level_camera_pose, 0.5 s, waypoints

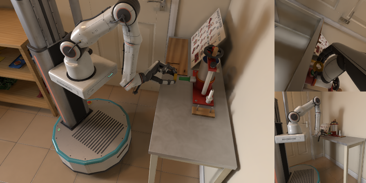R 216 801 909, 97 18 -16, 19 -17 97, 45, tips 21 31 176, 33 96 178, 9 97 178, -14 61 79, -31 60 72. Base. Camera 1594, -1 71 70, 100 1 0
R554700477597518484519483597045t500500500i500500500m500500500r500500500l500500500 B500500500

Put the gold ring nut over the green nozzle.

R563700475598514484518483597030t502522495i498489497m500489496l501500500
